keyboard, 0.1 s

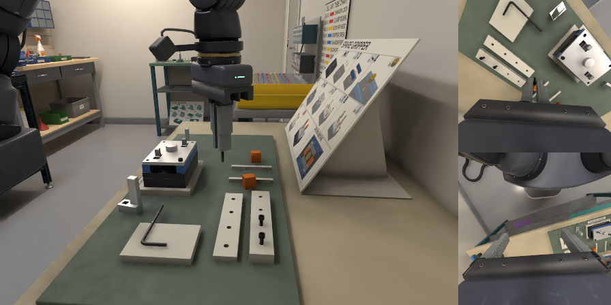R -372 -54 212, 0 100 0, 31 0 95, 110. L -14 152 448, 1 100 0, -50 0 87, 7. Base. Camera 266, 0 36 93, 100 1 0

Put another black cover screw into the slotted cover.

L> a11 w11 q10 x7
